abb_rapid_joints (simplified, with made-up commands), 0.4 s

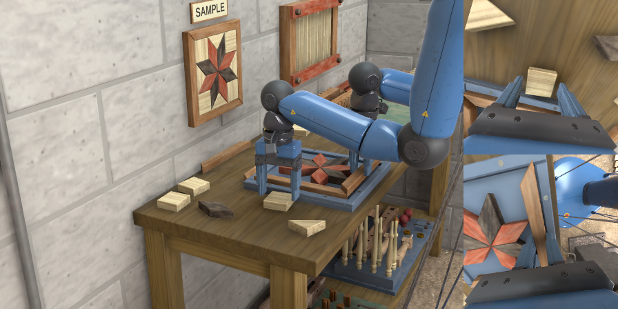R joints -46 -3 113 0 -109 -44, 307 19 50, 0 0 -100, -100 1 0, 24. L joints -3 1 105 0 -106 -81, 439 198 36, 0 0 -100, 99 11 0, 70. Torso joints 724. Base. Camera -103 1246 580, 50 -79 -36, -85 -52 -4
T_ROB_R: MoveAbsJ [-45.8,-3.5,112.7,0.2,-109.2,-43.7], v10, fine, tool0;
T_ROB_R: g_MoveTo 23.7;
T_ROB_L: MoveAbsJ [-2.8,1.1,105.1,-0.2,-106.2,-80.7], v10, fine, tool0;
T_ROB_L: g_MoveTo 69.8;
Set_torso [723.8];
Set_base [0.0,0.0,0.0];

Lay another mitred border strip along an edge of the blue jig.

T_ROB_R: MoveAbsJ [-45.9,-4.0,111.3,0.1,-107.3,-43.7], v30, fine, tool0;
T_ROB_R: g_MoveTo 19.8;
T_ROB_L: MoveAbsJ [-2.8,0.9,103.7,-0.2,-104.6,-80.7], v30, fine, tool0;
